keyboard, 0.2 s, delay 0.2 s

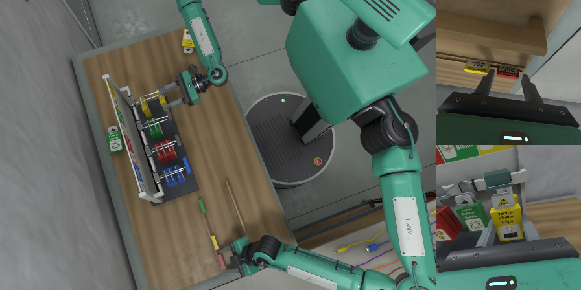R -182 1040 419, -92 20 -34, -35 0 94, 51. L 40 1123 -129, -55 81 -21, 35 -1 -94, 56. Base. Camera 2051, 1 97 24, 100 -1 0

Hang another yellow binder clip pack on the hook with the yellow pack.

R> a15 f2 s5 x4 L> a2 f4 s2
